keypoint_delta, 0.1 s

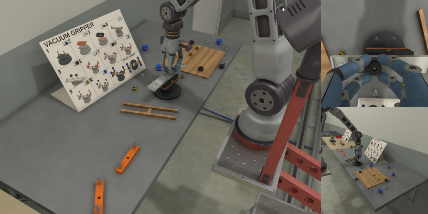R 47 643 1009, 0 100 0, -57 0 -82, 10, tips 19 -13 146, 18 13 146, -18 13 146, -18 -13 146. Base. Camera 750, 0 65 76, 100 0 0

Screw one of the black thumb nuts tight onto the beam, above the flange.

R500500500495500492505500508t500505500i500495500m500495500r500504500 B500500500
